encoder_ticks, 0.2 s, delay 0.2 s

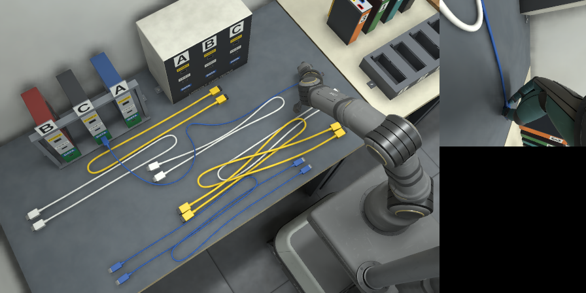R joints -45 24 -42 117 -65 29 58, 505 -81 11, -9 -64 -77, 99 -14 0, 2, tips 13 29 104, 13 51 106, 6 37 58. Torso joints 443. Base. Camera 86 552 1127, 32 -21 -92, -56 -83 0
1537,2326,1565,3376,1309,2378,2711,2,13,29,104,13,51,106,6,37,58,443,0,0,2048

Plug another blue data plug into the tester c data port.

1538,2304,1570,3372,1322,2395,2681,0,17,55,91,19,22,90,6,37,55,443,0,0,2048
